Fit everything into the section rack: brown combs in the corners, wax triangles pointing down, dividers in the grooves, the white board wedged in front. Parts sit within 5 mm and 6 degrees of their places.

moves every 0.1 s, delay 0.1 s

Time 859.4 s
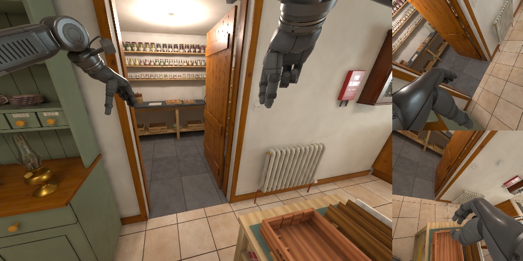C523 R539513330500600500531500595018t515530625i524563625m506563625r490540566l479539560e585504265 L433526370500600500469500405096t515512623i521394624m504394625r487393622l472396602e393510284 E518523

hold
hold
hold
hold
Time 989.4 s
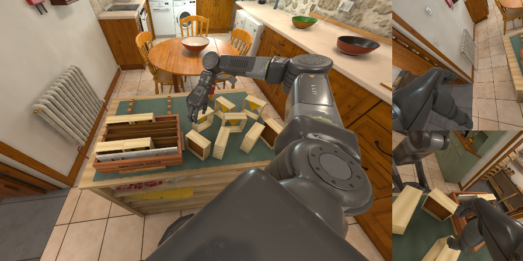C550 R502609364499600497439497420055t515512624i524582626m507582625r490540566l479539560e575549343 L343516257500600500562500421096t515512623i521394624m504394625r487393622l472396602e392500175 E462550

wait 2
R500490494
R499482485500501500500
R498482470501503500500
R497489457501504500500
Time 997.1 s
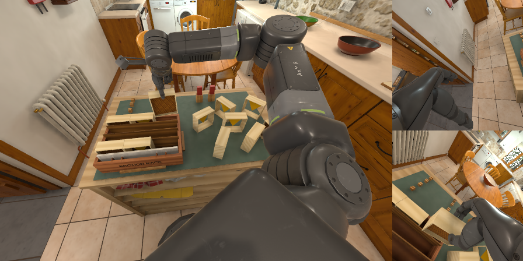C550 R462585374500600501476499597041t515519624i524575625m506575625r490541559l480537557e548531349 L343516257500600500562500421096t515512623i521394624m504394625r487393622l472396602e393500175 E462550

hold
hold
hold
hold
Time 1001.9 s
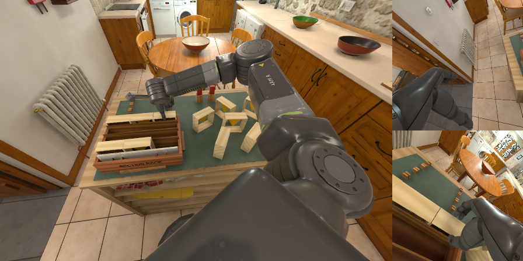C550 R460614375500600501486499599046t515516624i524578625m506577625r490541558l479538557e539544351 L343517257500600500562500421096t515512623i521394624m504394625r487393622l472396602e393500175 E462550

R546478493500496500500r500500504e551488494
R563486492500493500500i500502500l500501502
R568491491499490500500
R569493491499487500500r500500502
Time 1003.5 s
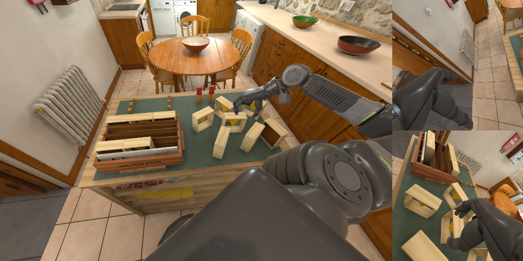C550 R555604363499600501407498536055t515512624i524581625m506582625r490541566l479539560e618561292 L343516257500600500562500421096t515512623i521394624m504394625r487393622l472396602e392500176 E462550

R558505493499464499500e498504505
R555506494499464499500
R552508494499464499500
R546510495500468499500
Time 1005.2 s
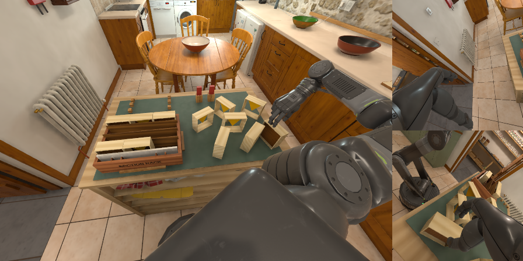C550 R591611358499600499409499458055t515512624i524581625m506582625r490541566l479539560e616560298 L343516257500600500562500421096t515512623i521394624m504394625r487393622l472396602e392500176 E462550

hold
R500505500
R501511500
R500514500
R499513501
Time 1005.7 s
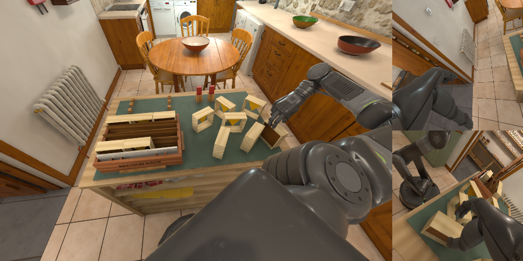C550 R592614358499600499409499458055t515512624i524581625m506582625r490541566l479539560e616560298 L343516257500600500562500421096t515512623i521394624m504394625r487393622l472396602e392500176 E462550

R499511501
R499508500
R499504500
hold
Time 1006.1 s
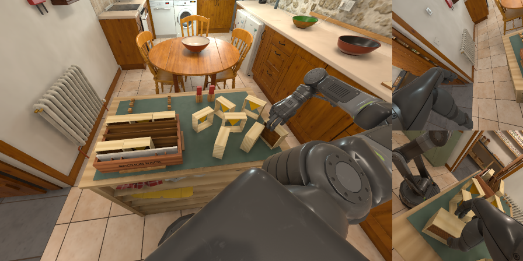C550 R592619358499600499409499458055t515512624i524581625m506582625r490541566l479539560e616560298 L343516257500600500562500421096t515512623i521394624m504394625r487393622l472396602e392500176 E462550

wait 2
Rt500506500i500494500m500495500
Rt500511500i500489500m500489500
Rt500512500i500489500m500488500
Rt501504500i500499500m500499500
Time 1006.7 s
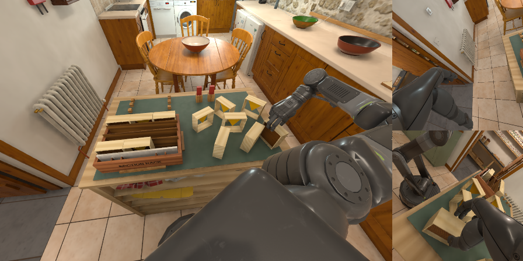C550 R592619358499600499409499458044t515517624i524576625m506577625r490541566l479539560e616560298 L343516257500600500562500421096t515512623i521394624m504394625r487393622l472396602e392500176 E462550

Rt501512498i499498499m500499499r500500498l500500498
Rt502520495i499494498m499495497r500500497l501500497
Ri499491498m499492497
Rt501519496i499487498m500488497r500500497l501500497
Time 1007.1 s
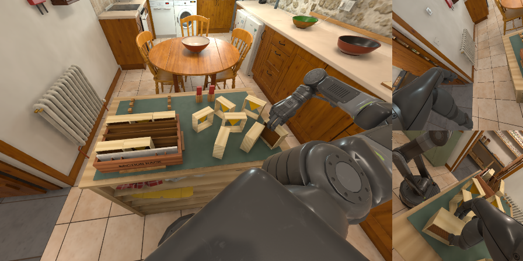C550 R592619358499600499409499458041t515520624i523576625m506576625r490541563l479539558e616560298 L343516257500600500562500421096t515512623i521394624m504394625r487393622l472396602e392500176 E462550

Rr500500497
Rm500489498l500500498
Rt501520496m499491498r500500497l500500498
Ri499490498l501499501
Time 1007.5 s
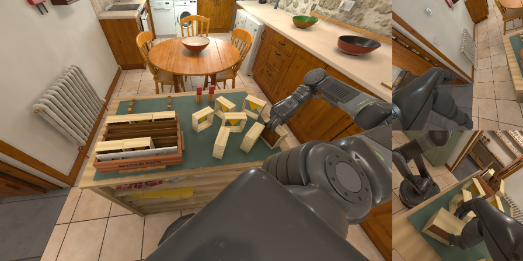C550 R592619358499600499409499458041t515519624i524574625m506575625r490540559l479539554e616560298 L343516257500600500562500421096t515512623i521394624m504394625r487393622l472396602e392500176 E462550

hold
hold
Rl501499502
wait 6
R499488500
R499474500e501501496
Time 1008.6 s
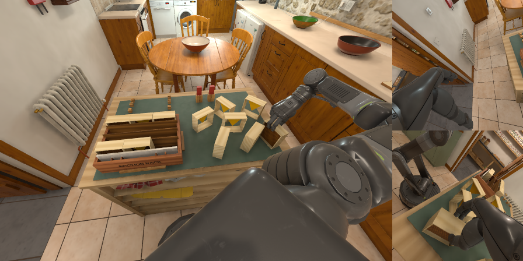C550 R592619358499600499409499458041t515519624i523574625m506575625r491540559l480537557e616560298 L343516257500600500562500421096t515512623i521394624m504394625r487393622l472396602e392500176 E462550

R499457500
R498446500e501490501
R495438500500499500500e502475503
R487438498500496500500e500469505 Le499501501
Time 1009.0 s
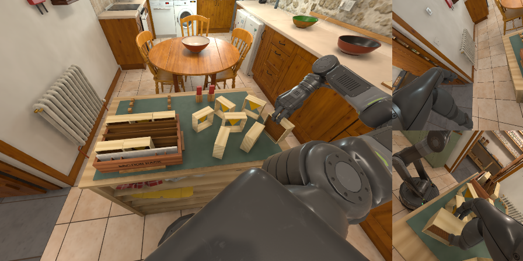C550 R592601358499600500409499458041t515519624i523574625m506575625r491540559l480537557e616556298 L343516257500600500562500421096t515512623i521394624m504394625r487393622l472396602e392500176 E462550

R466452495500490500500e497477509
R445467492500485500500
R432482491499482499500
R430489490499481500500
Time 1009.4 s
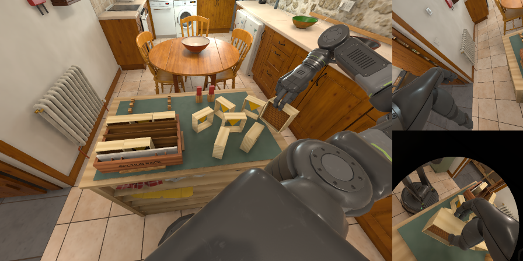C550 R580585357499600500415499448041t515519624i523574625m506575625r491540559l480537557e615551301 L343516257500600500562500421096t515512623i521394624m504394625r487393622l472396602e391500176 E462550

R430492489499480500500
R430494488500480501500
R431495489500481501500
R431496489500481501500
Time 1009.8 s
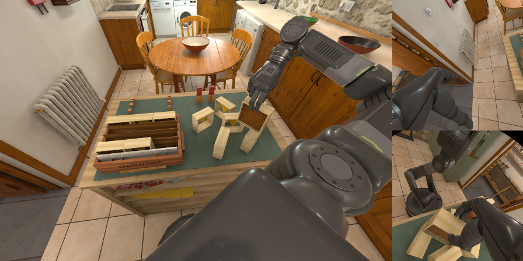C550 R553582352500600499432499426041t515519624i523574625m506575625r491540559l480537557e609549313 L343517257500600500562500421096t515512623i521394624m504394625r487393622l472396602e392500175 E462550

R430497489500480500500
R431498489500480500500
R430499489500480500500
R430499489499481501500e443496542 Le501500500
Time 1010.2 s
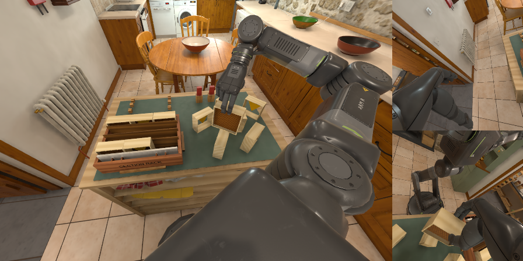C550 R525581347500600499455500411041t515519624i523574625m506575625r491540559l480537557e594548331 L343517257500600500562500421096t515512623i521394624m504394625r487393622l472396602e392500175 E462550

R432500489499481501500e438493536
R432501489500481501500
R431503488501480500500
R432504488501481500500
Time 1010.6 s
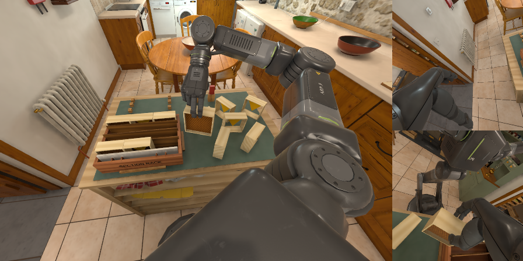C550 R498580342500600498480499402041t515519624i523574625m506575625r491540559l480537557e570546346 L343516257500600500562500421096t515512623i521394624m504394625r487393622l472396602e392500175 E462550

R435506488500481501500e425499513
R442509490500483501500e433500505
R457512492500487501500e448501501
R473515495500492501500e467506499 Le500502502
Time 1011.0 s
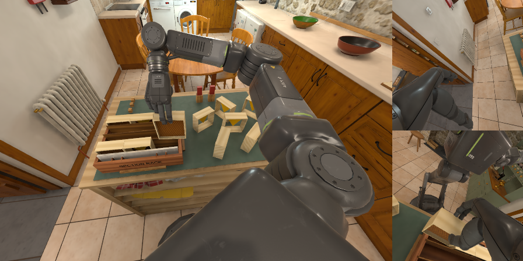C550 R472583338501600499506499400041t515519624i523574625m506575625r491540559l480537557e540546351 L343517257500600500562500421096t515512623i521394624m504394625r487393622l472396602e393500175 E462550

R490510498
R499503499
hold
hold
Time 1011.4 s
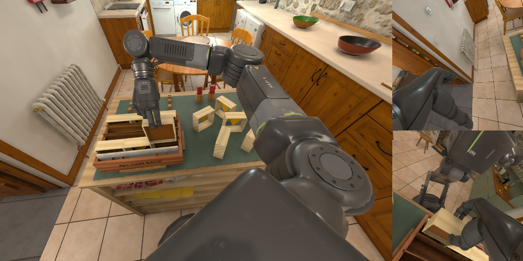C550 R465587336500600498514498401041t515519624i523574625m506575625r491540559l480537557e532547351 L343516257500600500562500421096t515512623i521394624m504394625r487393622l472396602e393499176 E462550

hold
hold
hold
R503499499
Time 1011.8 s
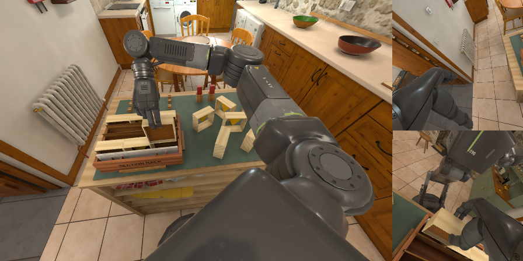C550 R464587337500600499513499401041t515519624i523574625m506575625r491540559l480537557e532547351 L343516257500600500562500421096t515512623i521394624m504394625r487393622l472396602e393499176 E462550

R504499499
hold
hold
hold
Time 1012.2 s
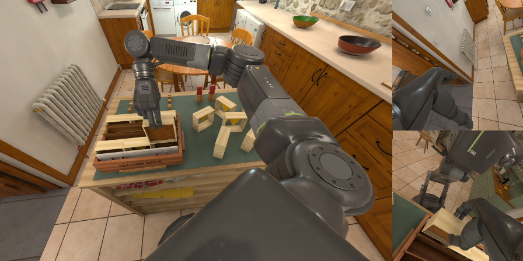C550 R465587336500600499513499401041t515519624i523574625m506575625r491540559l480537557e532547351 L343516257500600500562500421096t515512623i521394624m504394625r487393622l472396602e393499176 E462550

R502504499
R502509499
R502512500
R502511500
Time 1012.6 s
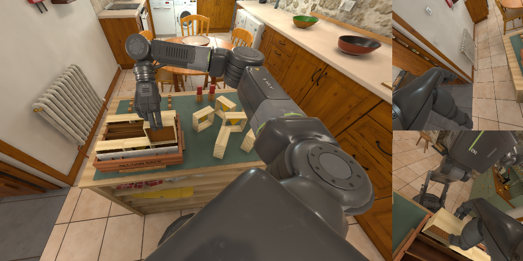C550 R465589336500600499513499401041t515519624i523574625m506575625r491540559l480537557e533548351 L343516257500600500562500421096t515512623i521394624m504394625r487393622l472396602e393499176 E462550

R502510500
R501511499
R500511500
R499510499
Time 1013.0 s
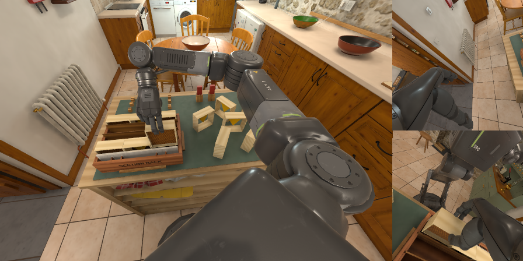C550 R465595336500600499513499401041t515519624i523574625m506575625r491540559l480537557e533551351 L343516257500600500562500421096t515512623i521394624m504394625r487393622l472396602e393499176 E462550

R499508499
R500508499
R501507500
R502505500
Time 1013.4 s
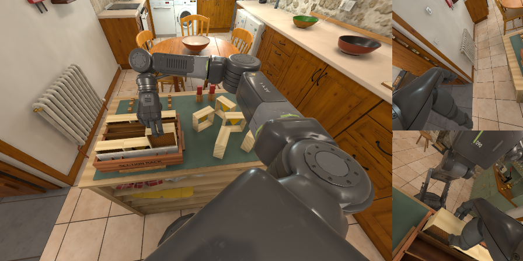C550 R464599336500600499513498401041t515519624i523574625m506575625r491540559l480537557e532553351 L343516257500600500562500421096t515512623i521394624m504394625r487393622l472396602e393499176 E462550

R502502500
hold
hold
hold
R502508500e499499500
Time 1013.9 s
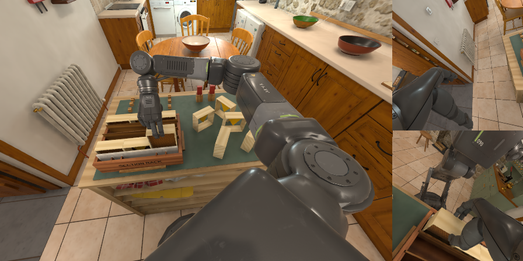C550 R464599336500600499513499401041t515519624i523574625m506575625r491540559l480537557e532553351 L343516257500600500562500421096t515512623i521394624m504394625r487393622l472396602e393499176 E462550

R502518500e501506499
R503526500e501511499
R502528500e499513499
R502525500
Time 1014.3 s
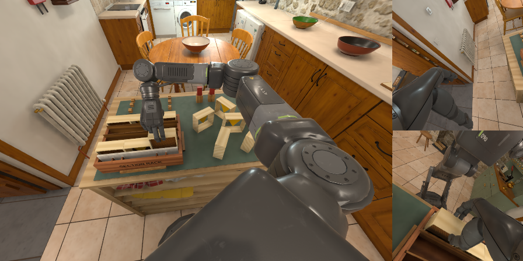C550 R465608337500600499513499401041t515519624i523574625m506575625r491540559l480537557e532558351 L343517257500600500562500421096t515512623i521394624m504394625r487393622l472396602e393500175 E462550

R501519500
R502514500
R502509500
R502504500
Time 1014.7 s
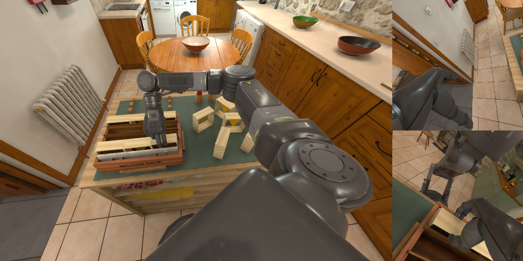C550 R465616337500600499514499401041t515519624i523574625m506575625r491540559l480537557e532560350 L343517257500600500562500421096t515512623i521394624m504394625r487393622l472396602e393500175 E462550

hold
R501499499
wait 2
R501500500t501510498i500495499m500495499l500499501
Rt500499500i500499500m500499500l500500501
Ri500501500m500501500l500501500
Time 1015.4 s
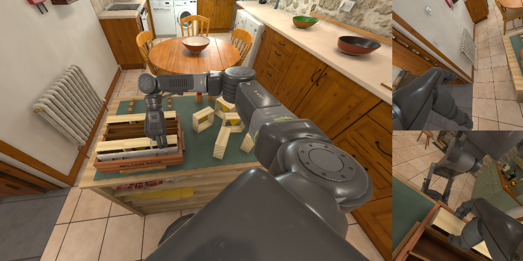C550 R465617337500600499513499401042t515518624i524575625m506575625r491540559l480537557e532561350 L343517257500600500562500421096t515512623i521394624m504394625r487393622l472396602e393500175 E462550

R502496500t500499500i500502500m500502500l500501499
R502484500t500499500i500503500m500503500
R503472501500502500500t500498500i500503500m500503500l501500500
R507472506500511500500t500495500i500505500m500505500r500500502l500500501
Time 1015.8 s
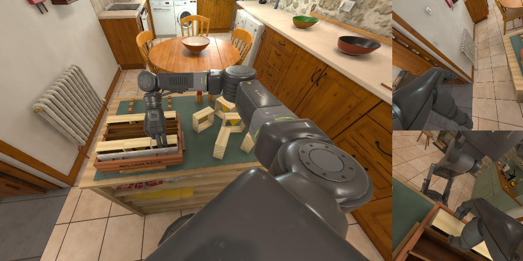C550 R465613337500600499513499401046t514516624i524577625m506578625r491541558l479537557e532560350 L343517257500600500562500421096t515512623i521394624m504394625r487393622l472396602e393500175 E462550

R513480512500521500500r500500504e530489502
R519487518500530500500r500499504e540491501
R522490520500534500500l500501501e547494498
R523493521500537500500r500500502e549496495
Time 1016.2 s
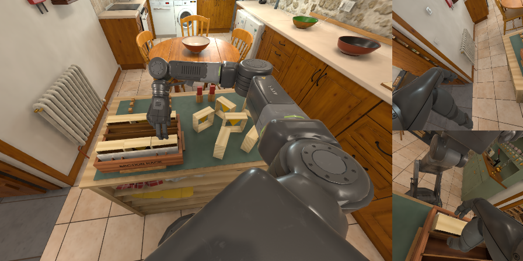C550 R471605343500600499476499403055t514512624i524582625m506582625r491540563l479538558e547555351 L343516257500600500562500421096t515512623i521394624m504394625r487393622l472396602e393500175 E462550

R523495521500537500500r500500502
R522496521500537500500l500501501
R522497521500537500500r499500502
R521498521500537500500
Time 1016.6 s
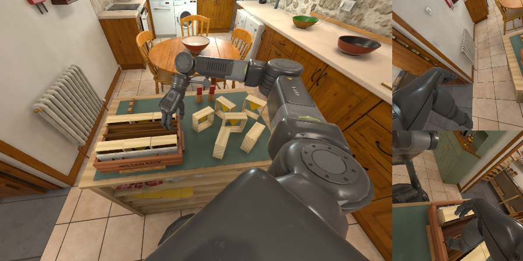C550 R478604351500600499436499423055t514511624i524582625m506582625r491540564l478539559e561554348 L343516257500600500562500421096t515512623i521394624m504394625r487393622l472396602e392500175 E462550

R522498521501537500500
R522499521501536500500
R522499521500537500500e535491482
R521500521500537500500
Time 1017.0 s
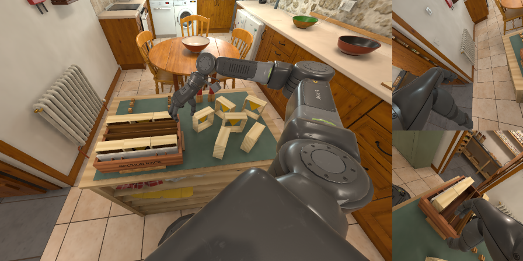C550 R487604360499600500406499465055t514511624i524582625m506582625r490540566l478539559e578553342 L343516257500600500562500421096t515512623i521394624m504394625r487393622l472396602e392500175 E462550

R521500521500537500500
R521502521500537500500
R521503521501537500500
R521503521501537500500
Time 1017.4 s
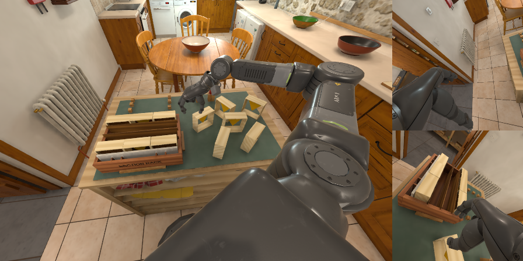C550 R496604369499600500402499522055t514511624i524582625m506582625r490540566l478539559e591551334 L343516257500600500562500421096t515512623i521394624m504394625r487393622l472396602e392500176 E462550

R521504521500537500500
R521506521500537500500
R520509520500536500500
R516511517501530500500
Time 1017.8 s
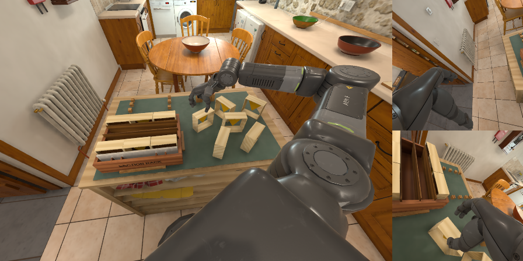C550 R504607377499600501421499562055t514511624i524582625m506582625r490540566l478539559e594551331 L343516257500600500562500421096t515512623i521394624m504394625r487393622l472396602e392500176 E462550

R512513513500522500500
R507510507500512500500
R503504503500505500500
hold
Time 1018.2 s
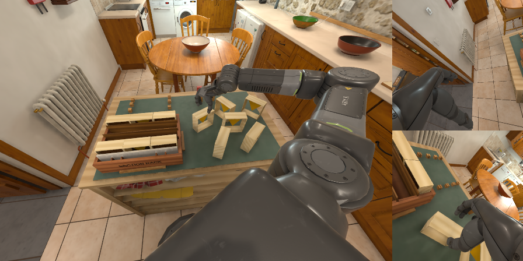C550 R508611381499600501441499580055t514511624i524582625m506582625r490540566l478539559e595552330 L343516257500600500562500421096t515512623i521394624m504394625r487393622l472396602e392500175 E462550

hold
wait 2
R499500500
hold
R499500499
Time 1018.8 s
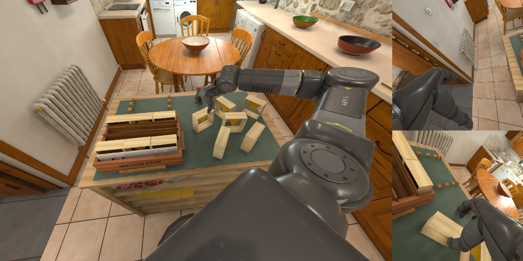C550 R508611382499600501441499580055t514511624i524582625m506582625r490540566l478539559e595552331 L343516257500600500562500421096t515512623i521394624m504394625r487393622l472396602e392500176 E462550

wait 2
R500499500
R500500500
R500505501
R500510500
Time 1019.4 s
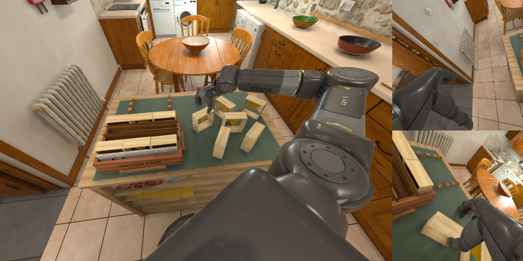C550 R508611381499600501441499580055t514511624i524582625m506582625r490540566l478539559e594552331 L343516257500600500562500421096t515512623i521394624m504394625r487393622l472396602e392500176 E462550

R500514500
R499513500
R499511500
R500508500
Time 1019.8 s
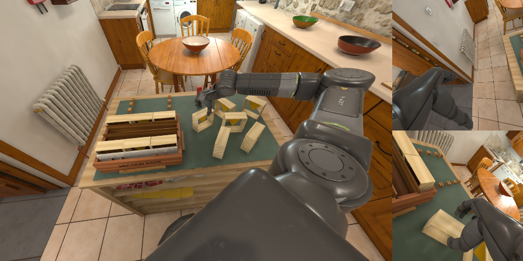C550 R508616381499600501441499580055t514511624i524582625m506582625r490540566l478539559e594553331 L343516257500600500562500421096t515512623i521394624m504394625r487393622l472396602e392500176 E462550

R500504500
hold
hold
hold
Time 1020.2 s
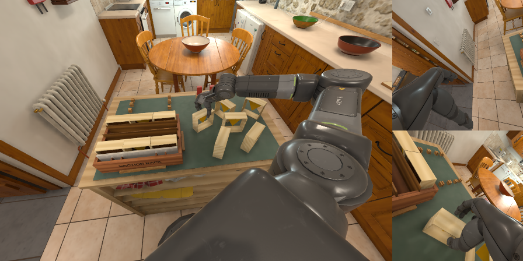C550 R507618382499600501441499580055t514511624i524582625m506582625r490540566l478539559e593553332 L343516257500600500562500421096t515512623i521394624m504394625r487393622l472396602e392500176 E462550

Rt501506500i500494500m500494500
Rt501512500i500489500m500489500
Rt500512500i500489500m500488500
Rt500502500i500499500m500499500
Rt501509498i499499499m500499498r500501498l501500499
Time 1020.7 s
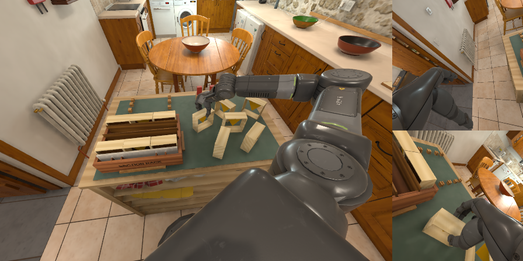C550 R507618382499600501441499580043t515516625i524574626m506574626r490540566l478539559e593553332 L343516257500600500562500421096t515512623i521394624m504394625r487393622l472396602e392500176 E462550

Rt501516497i499496499m500496498r500500497l501500497
Rt501516497i499493499m500493498
Rt501516497i499490499m500490498r500500497l501500497
Rr500500497
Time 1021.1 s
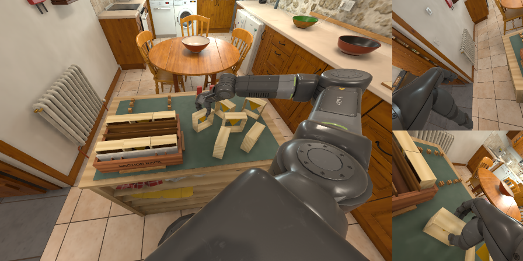C550 R507618382499600501441499580041t515519624i523576625m506576625r490540563l479539557e593553332 L343516257500600500562500421096t515512623i521394624m504394625r487393622l472396602e392500176 E462550

Rl501501498
Rt501517497r500501497l500500498
Rl501499501
Rr500500498
hold
Rl501499502
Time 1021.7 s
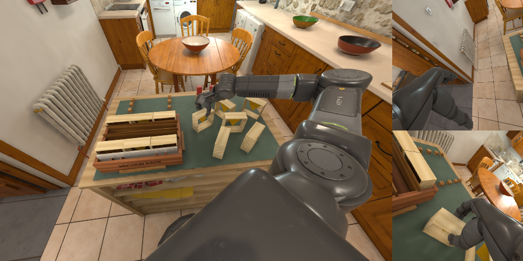C550 R507618382499600501441499580041t515519624i523575626m506575625r490540558l480538556e593553332 L343516257500600500562500421096t515512623i521394624m504394625r487393622l472396602e392500176 E462550

hold
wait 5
R500489500
R500476500
R500460500
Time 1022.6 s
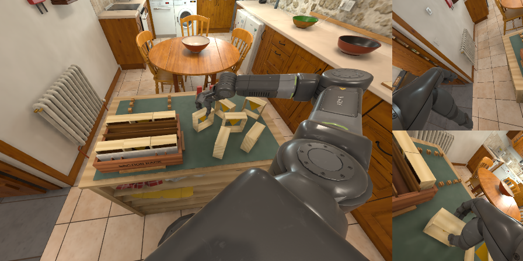C550 R508616382499600501441499581041t515519624i523575626m506575625r490540558l480538556e594553331 L343516257500600500562500421096t515512623i521394624m504394625r487393622l472396602e392500175 E462550

R498449499
R488443496501502500500
R475445492501504500500e484490515
R458457487501506500500e469489525
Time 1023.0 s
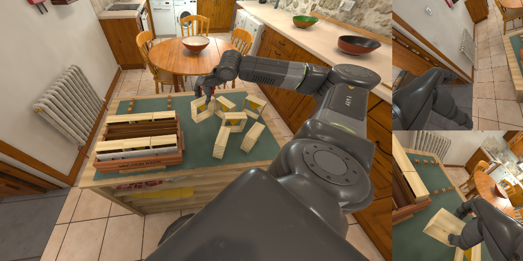C550 R505596381499600502442498582041t515519624i523575626m506575625r490540558l480538556e594550331 L343516257500600500562500421096t515512623i521394624m504394625r487393622l472396602e392500176 E462550

R445469484502507500500e456489531 Le500498498
R437481482502508500500e444492533
R436485481503509501500e438490530
R436489480503510501500
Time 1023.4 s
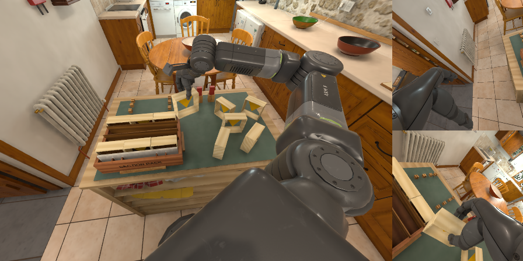C550 R483585374499600504451496587041t515519624i523575626m506575625r490540558l480538556e578547342 L343517257500600500562500421096t515512623i521394624m504394625r487393622l472396602e392500175 E462550

R436490480503510501500
R435492479502509501500
R435495480503509502500
R435498480503509502500e422495500
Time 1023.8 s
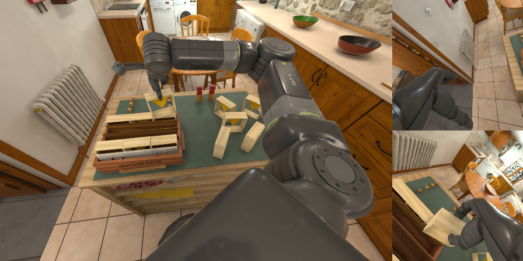C550 R457581366499600508463492592041t515519624i523575626m506575625r490540558l480538557e550543351 L343516257500600500562500421096t515512623i521394624m504394625r487393622l472396602e393499176 E462550

R435499480503509501500e423494493
R436500479503509501500e425495486
R437502480503509501500e426500479
R440504481503509502500e432501474
